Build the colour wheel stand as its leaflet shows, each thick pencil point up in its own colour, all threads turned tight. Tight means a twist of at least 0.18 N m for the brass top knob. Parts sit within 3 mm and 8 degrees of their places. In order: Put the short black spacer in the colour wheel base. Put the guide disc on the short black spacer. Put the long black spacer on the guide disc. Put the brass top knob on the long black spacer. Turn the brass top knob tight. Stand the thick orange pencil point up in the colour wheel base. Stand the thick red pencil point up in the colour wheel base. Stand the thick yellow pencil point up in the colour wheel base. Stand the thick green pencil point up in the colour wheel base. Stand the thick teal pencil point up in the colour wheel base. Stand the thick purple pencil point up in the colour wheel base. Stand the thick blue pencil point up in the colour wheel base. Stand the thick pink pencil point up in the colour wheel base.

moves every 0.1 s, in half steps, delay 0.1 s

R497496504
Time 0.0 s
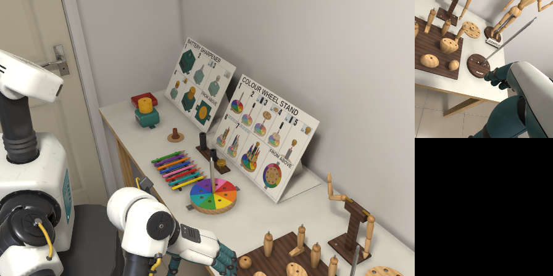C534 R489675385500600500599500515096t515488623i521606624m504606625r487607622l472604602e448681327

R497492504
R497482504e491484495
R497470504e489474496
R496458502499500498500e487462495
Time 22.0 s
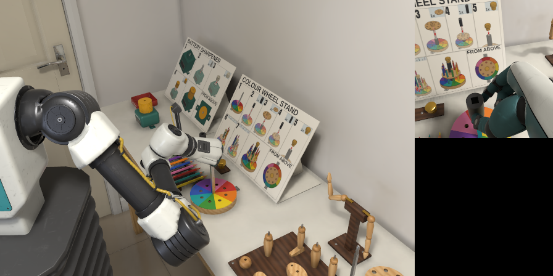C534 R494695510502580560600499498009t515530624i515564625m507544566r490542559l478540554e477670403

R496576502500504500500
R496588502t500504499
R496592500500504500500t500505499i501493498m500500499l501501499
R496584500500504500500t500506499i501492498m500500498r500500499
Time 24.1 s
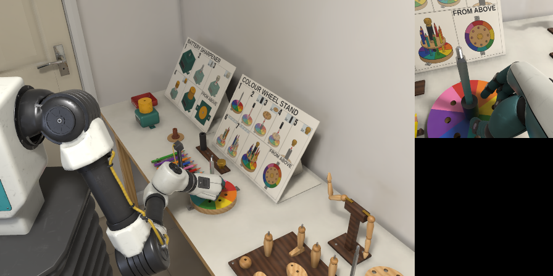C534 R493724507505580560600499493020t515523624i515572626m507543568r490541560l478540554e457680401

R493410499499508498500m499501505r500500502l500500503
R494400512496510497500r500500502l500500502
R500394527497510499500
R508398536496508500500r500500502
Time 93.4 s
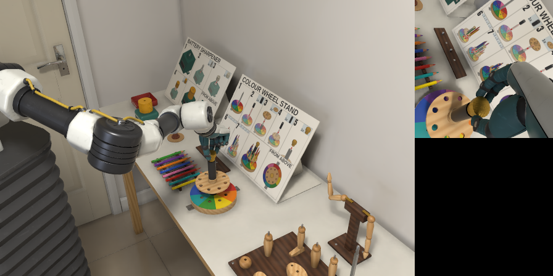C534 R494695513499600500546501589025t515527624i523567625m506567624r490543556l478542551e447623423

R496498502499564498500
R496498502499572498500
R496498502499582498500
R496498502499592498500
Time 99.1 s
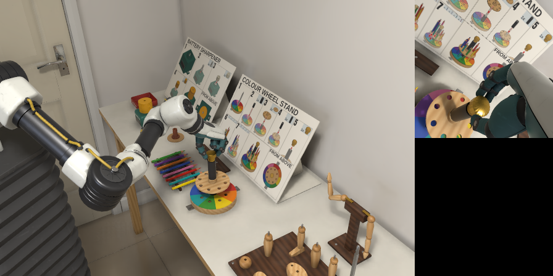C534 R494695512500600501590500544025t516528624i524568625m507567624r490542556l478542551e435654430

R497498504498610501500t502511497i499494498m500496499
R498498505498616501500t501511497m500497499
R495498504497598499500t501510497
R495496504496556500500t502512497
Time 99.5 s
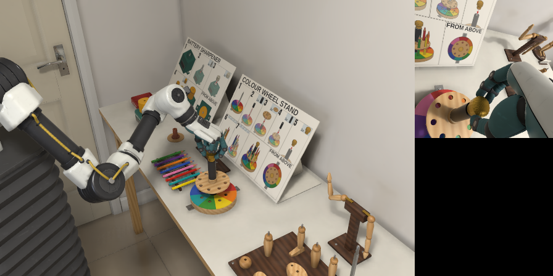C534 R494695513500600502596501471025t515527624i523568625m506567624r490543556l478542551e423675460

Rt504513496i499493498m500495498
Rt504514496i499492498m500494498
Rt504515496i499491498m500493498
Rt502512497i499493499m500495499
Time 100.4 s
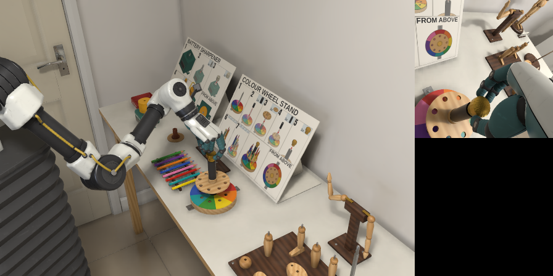C534 R494695513500600500590500457029t515526624i523570625m506569625r490543556l478542551e422675467

R498494496500388500500i500499500
R496496497500392500500
R496496502503398501500
R495496503503406501500
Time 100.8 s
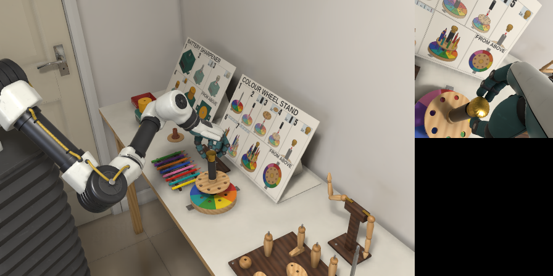C534 R494695512501600499595500530031t515524624i523570625m506570625r490543556l478542551e431662436

R495496504501418502500t500499500r500500501l500499501
R497496504501430502500
R499496503501436502500l500500501
R501496502501438502500
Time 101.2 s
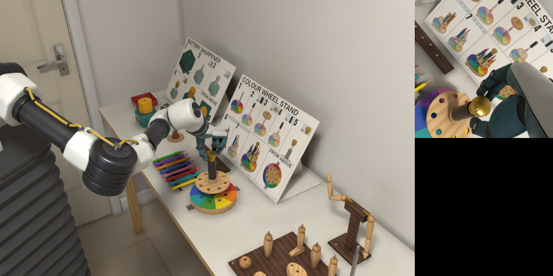C534 R494695512500600499563500578032t515524624i523571625m506571625r490543556l478542551e444632422

R503496501501442502500
R501496502502446499500
R500496500502446499500t500499500i500501500r500499502l500500501
R497496499500442500500t500498500m500501500r500498506l501497503
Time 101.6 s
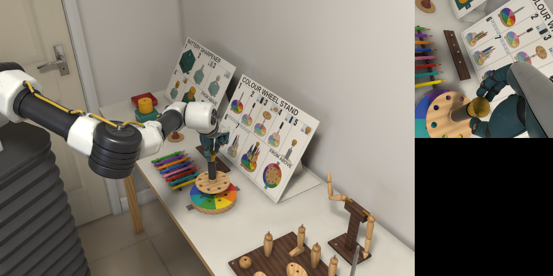C534 R494695513500600500527500596032t515524624i523570625m506571625r490543557l478542552e446626424

R498496501500434500500i500501500l501497504
R496498502500424500500r500499504
R497498504500416500500t500500501r500499504l501500505
R497498504500408500500t500505500i500498500m501498500l501500503
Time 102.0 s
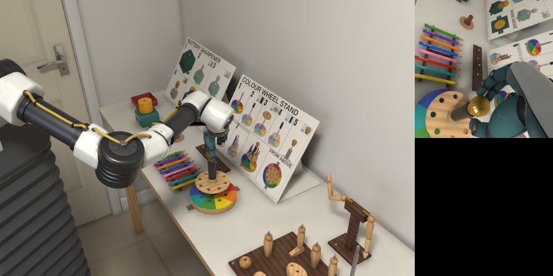C534 R495695512500600500483500598035t515522624i523572625m506572625r490541562l478539556e446639432

R497498504498404501500t500500501i500499500m501500500l500500503
R496496502498426501500t500504500i500496500m500496501r500500501l500500501
Rt500501500i501500500m500500501
Rt501508498i500498499m500498499r500501499l500500499
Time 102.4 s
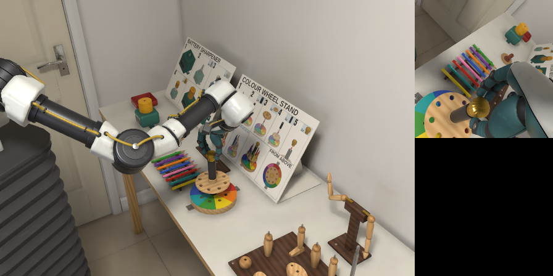C534 R495695513499600501430499571032t515523625i523570625m506570625r490540566l479539559e447649456

Rt501513497i499496499m500496498r500500497l501500497
R496496497499528498500t501517496i499493499m500494498
R497498499499566498500t502515496r500500497l501501497
R496496497499590498500t502516496i499492499m500494499r500500497l501500498
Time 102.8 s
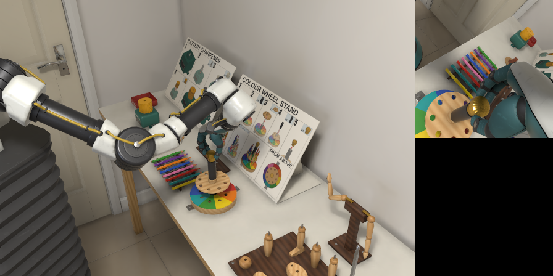C534 R495695513500600500432500573026t515527624i523568625m506568624r490540563l479539557e447649455

R495496498500590500500i499491498r500500497l500500498
R495496498500586500500m499493498r500500497l500500498
R496498500500580500500t504513497i499493498m499494498l500500498
R496498500502570499500t504510498i499494499m500495499r500501497l500501498
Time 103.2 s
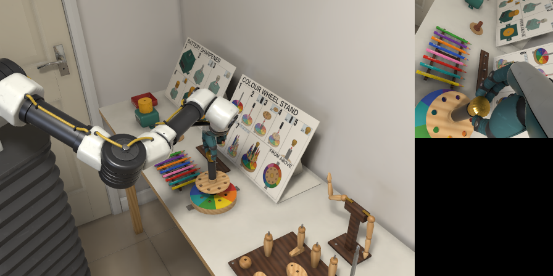C534 R495695513500600499485501599025t513528624i524568625m506568625r490540560l479540554e446639432

R496498500501560497500t504509498i499495499m500496499l500501498
R496498500499556498500t504508498i499496499m500497499
R496498502500556500500t504507499m500497499r499501499l500501499
R496498502500558500500t504506499i499496499m500498499
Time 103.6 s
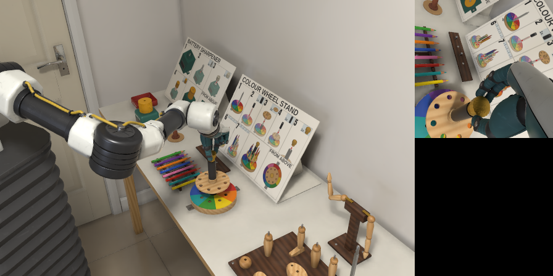C534 R494695513500600500530500596025t514528624i524568625m506568625r490541557l479541552e447625424

R496498502500562500500r500502499
R496498502499566498500t504507498
R496498502499572498500t504508498i499496499m500497499
R498498501499582498500t504509498i499495499m500496499
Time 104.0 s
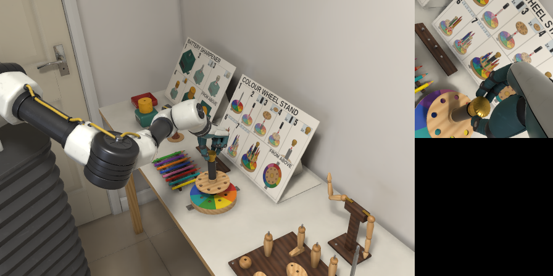C534 R494695513499600500566501575026t514527624i524568625m506568625r490542556l478541551e443634422

R498498501499592498500t503512497i499493498m500495498
R499498503499602498500t503513496i499492498m500494498
R499498503497610499500
R497496504498612501500t502515496
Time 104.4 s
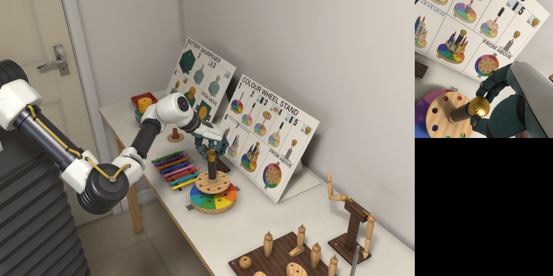C534 R494695513500600501597500523025t516527624i524568625m506567624r490543556l478541551e430664438

R497496504496616502500t502516496i499492498
R497496504496586500500t502516496
R495496504496544500500
Rt503514496
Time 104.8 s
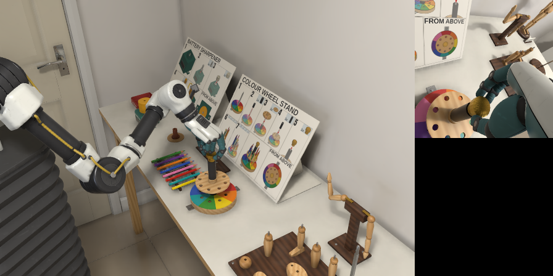C534 R494695513500600501588501453025t514528624i524568625m506567624r490543556l478541551e422675467

Rt504513497
Rt504512497i499493498
hold
Rt503511498i499494499m500496499
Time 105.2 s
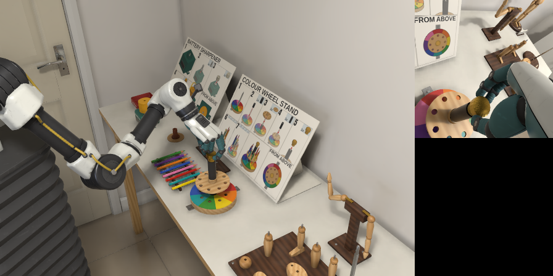C534 R494695513500600500586500449025t515528624i524568625m506567624r490543556l478541551e422675470

R498496501500502500500t501505499i500497499m500498499
R498496501500500500500t500499500i500501500m500501500
R498496501500470500500t500497500i500502500m500502500
R499498498500426500500t500496500i500503500m500503500
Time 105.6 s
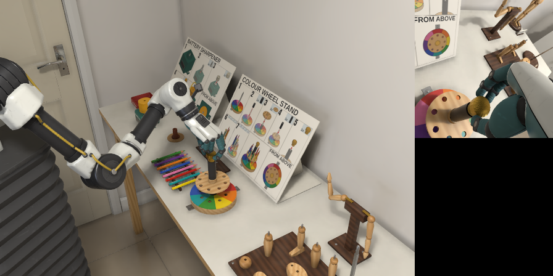C534 R494695513500600500587500450028t514527624i524569625m506569625r490543556l478541551e422675470

R500496496500396500500
R498496496502388499500i500501500
R497494499502392499500t500498500r500499502l500499501
R496496500500398500500
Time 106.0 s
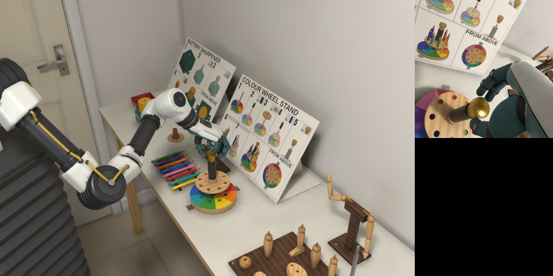C534 R494695513500600499599500516033t514523624i524572625m506571625r490543556l478541551e427670446

R495496503501402502500l500499502
R495496504501410502500m501501500r500497504l501499505
R497496504504416503500t501499500r500499506
R500496504503424501500
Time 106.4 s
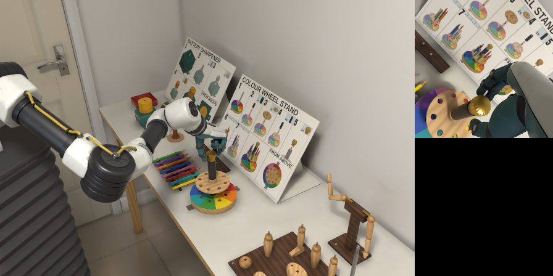C534 R494695512500600499568501573035t514522624i524572625m506572625r491540560l479540555e440640423

R504494503503434501500l500500502
R503494501500442500500
R502494499500444500500i500501500r500500501l500500502
R498496501500444500500t500501500m500501500r500500502
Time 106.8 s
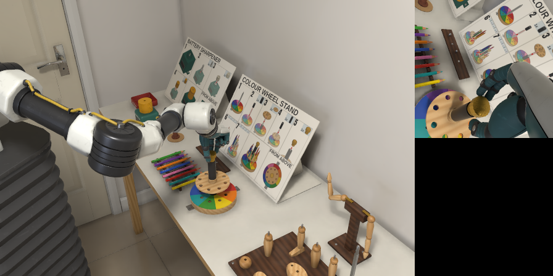C534 R494695513500600499529501596036t515521624i524572625m507572625r490541564l479539558e447624423

R498498501500436500500t500505499i499498500m500498500r500500501
R496498502500428500500t500500501i500501500m500501500r500500501
R497496504501430502500t500505500i500498500m500498500r499500500
R497496504500454500500t501510498i500495499m500496499r500500497l500500497
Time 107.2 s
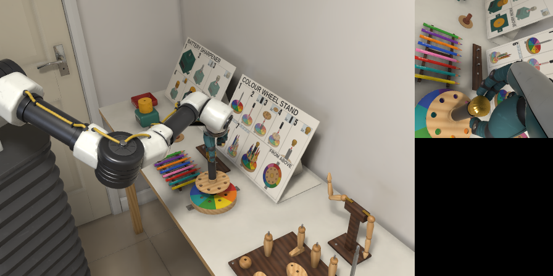C534 R494695512500600500485500599034t515523624i524572625m507572625r490541566l479539559e446637430

R496496502500480500500t501517495i499491498m499492498r500500497l501500497
Rt501515496m499493498r500500497
R496496500500506500500t501514496i499493499m500494499r500500497l501501498
R498496501499530498500l500500498
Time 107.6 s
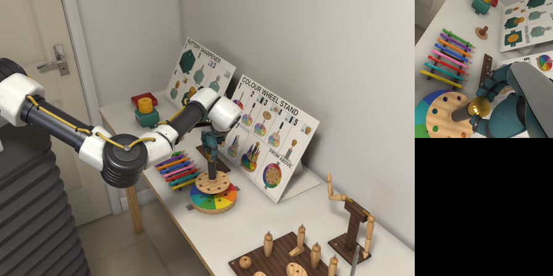C534 R494695513500600500471500596026t515527624i523568624m506568624r490540562l479540556e446642436

R497496499499556498500r500500497l500500498
R497496499499570498500t502515496r500500497l500500498
R497496499500568500500l500501498
R498498501500560500500
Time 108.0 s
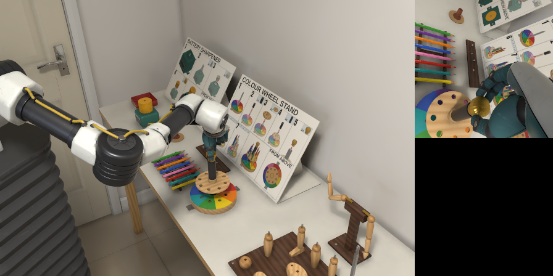C534 R494695513500600500508500600025t515528624i524568625m507568625r490540559l479540554e446633427

R498498501500556500500t502514496i499493498r500501498l500501498
R496498502500556500500
R495498503500562500500
R496498502500570500500r499501499l500501499
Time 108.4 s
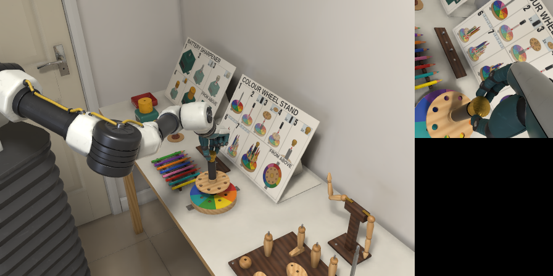C534 R494695513500600500546500589025t515528624i524568625m507568624r490541557l478541551e446624423

R496496502500578500500
R498496501499586498500
R499498503499592498500
R499498503500598500500
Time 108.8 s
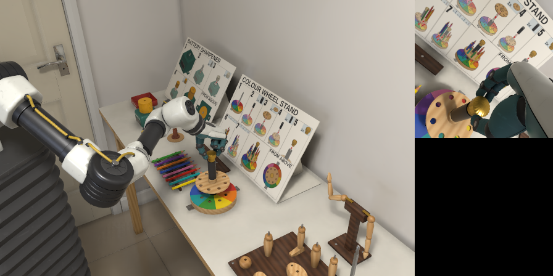C534 R494695513500600500585500552025t515528624i524568625m507568625r490542556l478542551e438646425

R499498503498606501500
R499498503498610501500
R497498504496612502500
R497496504496598502500
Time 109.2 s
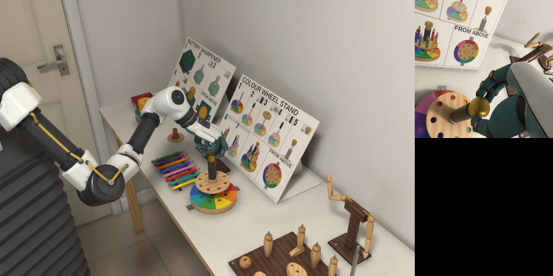C534 R494695513500600501598500482025t514527624i524567625m507567624r490542556l478542551e425672451

R495496504496558502500
R496496502498520501500t506514497i499494499m499494498r500501500
hold
Rt509514497
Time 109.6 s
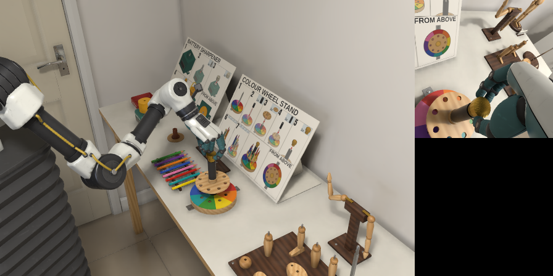C534 R494695513500600500586500449025t512527623i524567625m506568625r490542556l478542551e422675469

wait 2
Rt507512497i498495499m500495498
Rt507511497
Rt507510497
hold
Rt506511497i499494498
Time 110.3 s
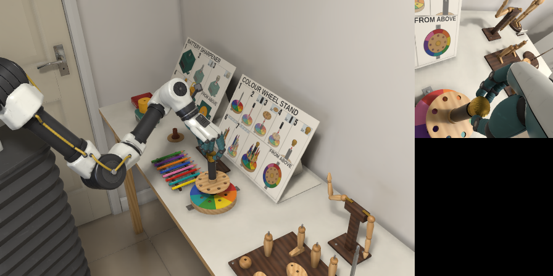C534 R494695513500600500586500449025t515528624i524568625m506568624r490543556l478542551e422675470

Rt505513497i499493498m500494498
Rt504512497i499494498m500495498
R497496504t502505499i500498500m500498499
R497496504500502500500t500499500i500501500m500501500
Rt500497500i500503500m500503500
R498496501500498500500t501496500i499503500m500503500
R498498501500464500500
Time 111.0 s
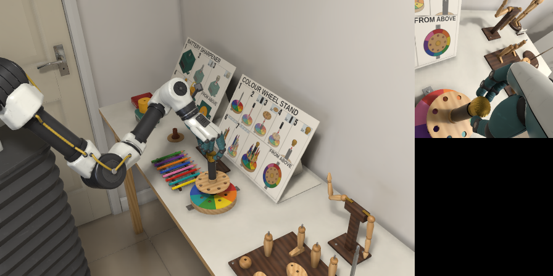C534 R494695513500600500586500449030t515526624i524570625m506571625r490543556l478542551e422675470

R499498498500420500500i500501500
R500498496499392498500t500499500r500499501l500499501
R498496496502384499500t500498500r500497503
R495496498502388499500i500501500r500498506l501498505
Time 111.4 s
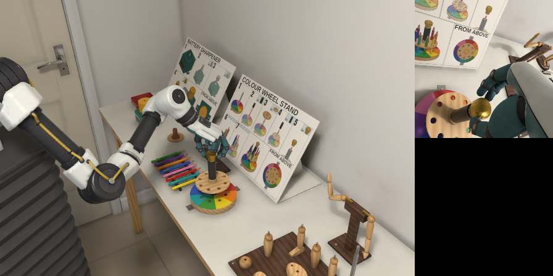C534 R494695513500600499600500501034t516523624i523572625m506572625r490542557l478542551e424673454

R494496501503394501500
R495496503501402502500r500500504l500499503
R496494506501414502500t500499501m500501501r500501503l500500502
R498496505501424502500r500500502
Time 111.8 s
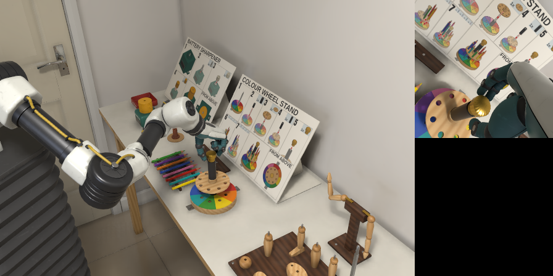C534 R494695512500600499575501566036t515522624i523573625m506572625r490540563l478540556e438647426

R499496503503430501500r500500502l501500502
R499496503503454501500r500500502
Rr500500502l500500502
hold
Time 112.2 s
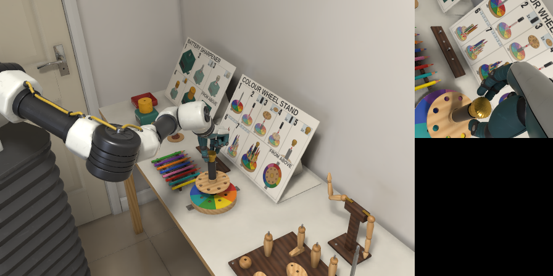C534 R494695513500600500544500590037t515521625i523573625m506573626r490540565l479540558e446627423

hold
R499496498t500506500i500496501m500495500l501499501
R501496497502500499500
Rt500506500i500495500m500494500
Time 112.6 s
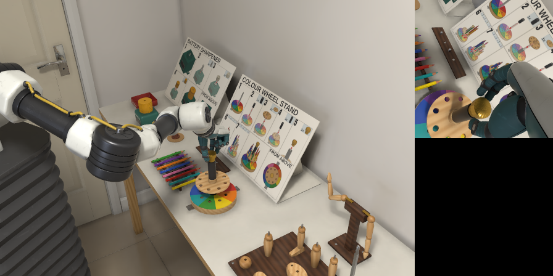C534 R494695513500600500544500590032t515524625i523571626m506571626r490540566l479539559e446627423

R498498501500502500500t500505500i500493500m501494500
Rt499502499i500497499m500499499
R498496501500506500500t501517495i499491498m500493497r500500498l500500499
R496498500500526500500t503532487i498485494m499486493r500500497l500500497
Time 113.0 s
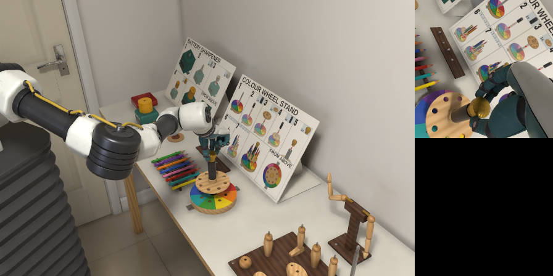C534 R494695513500600500545500589027t515526625i524567626m506567626r490540566l479539560e446625423

R496498502500550500500t505541481i497479492m499481491l501500497
R496496502500564500500r500500497
R499496503499574498500i497479493m500481492r500500497l501501497
R501496502499584498500t509539482
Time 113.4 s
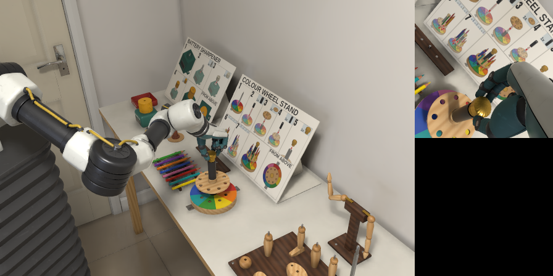C534 R494695513500600501572500569023t512529624i524566625m506567625r490540563l479539557e442636422

R501496502499592498500t510539481m499480491r500500497l500500498
R503496501497602499500r500500497l500500498
R503496501497610499500t513540481i496481493l500500498
R500496500497614499500
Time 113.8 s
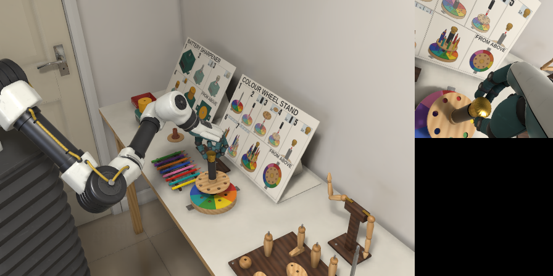C534 R494695513500600501599500510022t508529624i525564625m505567625r490540559l479540553e429666440

R500496500497612499500t517540481r500501498l500501499
R497496499497580499500
R496494497497538499500t522540481l500501499
R496494495498510501500t525540480i496483493m500479490r499501499l500501499
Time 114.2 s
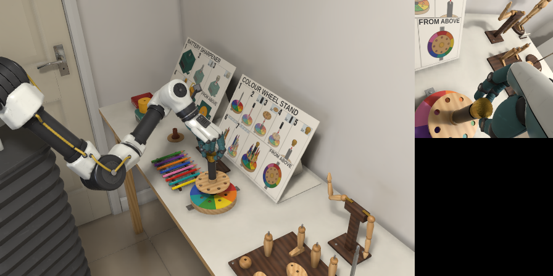C534 R495696514501600500587499450020t502530622i525562625m505567625r490541557l479541552e422676468

hold
Rt527540480r500501499
Rt516524493i497490497m500488496
Rt501502500i499499500m500499500r500499500
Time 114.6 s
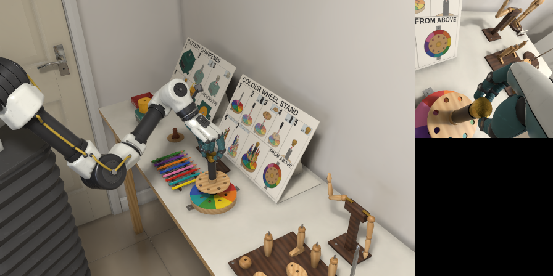C534 R494696514501600500586500449020t504530623i526563625m506567625r490542556l478541551e421676470

Rt499498500i500502500m499502500
Rt499496500i500503500m499503500
R497496499500486500500t502490500i500508500m499508500r500500502l500499501
R497496499500456500500t508491501i499508500m500508500r500500505l500499503
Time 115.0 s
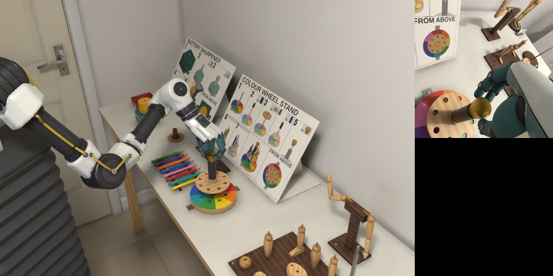C534 R494695513500600500586500449027t503527623i526567625m505570625r490541557l478541551e421675470

R498498496500430500500t509495501i498506500m501503500l500499503
R498496496500418500500t508500501i498502500m501498500l501499506
R497496499500414500500t505501501i499500500r500500502l501499504
R496496502500414500500r500500502l501499504
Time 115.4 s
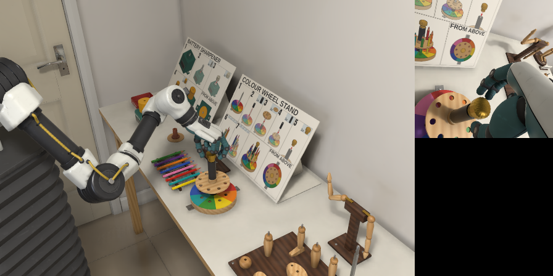C534 R494695513501600499600499493039t512520624i524573625m506574626r490541561l478540556e424674455

R495496503503430501500t502501500r500500502l500500502
R495496503503462501500r500500502
Rr500500502l500500501
Rr500500502
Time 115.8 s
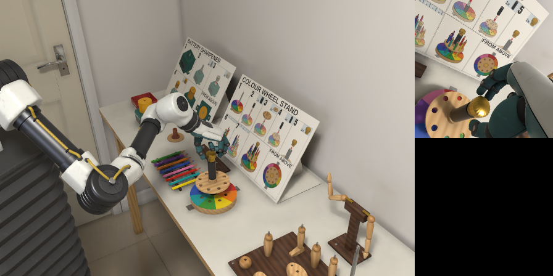C534 R494695513500600500595500532037t515521624i524573625m506573626r490541564l478539559e431662436

hold
hold
hold
R500498500
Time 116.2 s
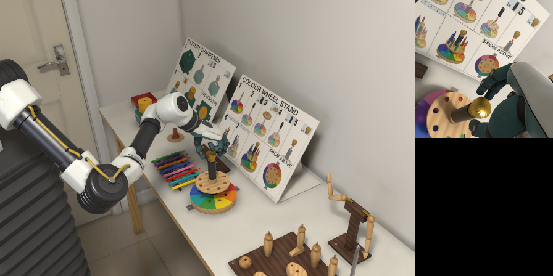C534 R494695513500600500595500532037t515521624i524573625m506573626r490541566l479539559e431662435

R502498499
hold
hold
hold
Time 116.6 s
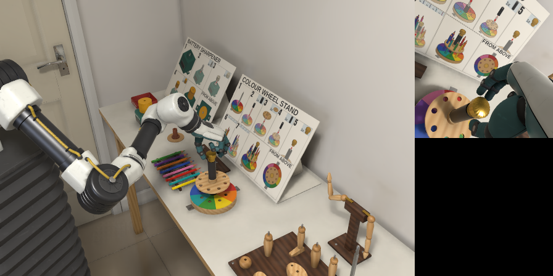C534 R494695513500600500595500532037t515521624i524573625m506573626r490541566l479539559e431661435

R495496504500498500500t500505500i500495500m500495500
hold
R495496504i500495500m500494500
Rt500501500i500495500m500494500
R497498504500502500500t500499500i500495500m500499500
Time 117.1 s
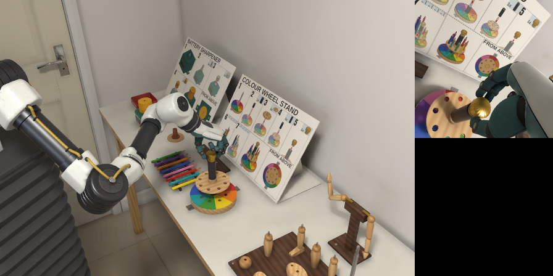C534 R494695513500600500595500533028t515525624i524568625m506568626r490541566l479539559e431661435

R498498501500504500500t500501500i499499500m500498499
R496498502500520500500t501514497i499495498m500493497r500500499l500500499
R496498502500538500500t503525492i498489496m500487495r500500497l501500497
R496498502500548500500t503524492i498488496
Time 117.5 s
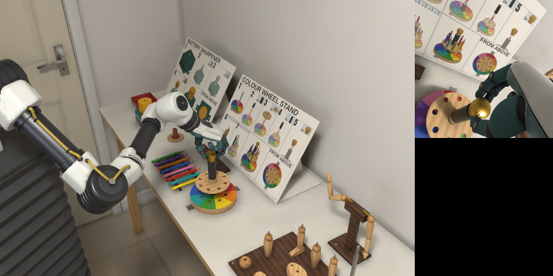C534 R494695513500600501597500524025t514526624i524566625m506567625r490541565l478539559e430664437

R498496501498550501500t505524492i498488496m499486494r500500497l501501497
R498496501498550501500t507526491i498487496m499484494r500500497l501500498
R497496499498552501500t510529489i497486495m498482492l500500498
R497496499499552498500t513530489i497487496r500500497l500500498
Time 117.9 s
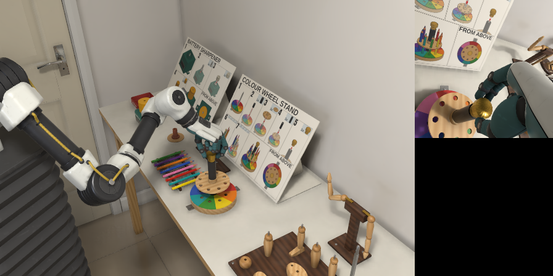C534 R494695514500600501600500491023t507528623i524564624m507568625r490540561l479540555e425672452

R497496499499552498500t515529489l500500498
R496496497498550501500t517529489r500501497l500501498
R496496497498550501500t520529489l500501498
R496496497498534501500
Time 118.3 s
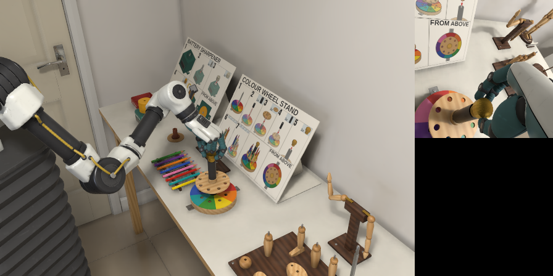C534 R494696514500600500591500458021t503529622i525562624m505568625r490541558l479540553e422676465

Rt522529489m500481492r500501498l500501499
hold
Rt523529489r499501499l500501499
Rt524529488r499501499
Rt513515496i498494498m500489496r500501500
